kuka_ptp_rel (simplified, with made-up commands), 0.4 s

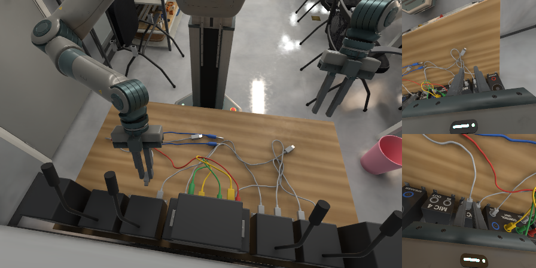R joints 70 29 -79 93 52 -77 56, 735 -118 93, 42 6 -91, -14 99 0, 17. L joints 83 84 -86 134 70 -69 44, 500 403 201, 42 -8 -90, 18 98 0, 30. Torso joints 760. Base. Camera 933 81 693, -52 -7 -85, -13 99 0

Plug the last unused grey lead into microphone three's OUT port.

R: PTP_REL {A1 -0.96, A2 -2.28, A3 -0.89, A4 -5.55, A5 -1.49, A6 1.51, A7 2.03}
R: GRIP(0.4)
L: PTP_REL {A1 0.05, A2 0.02, A3 0.03, A4 0.16, A5 -0.03, A6 -0.10, A7 0.12}
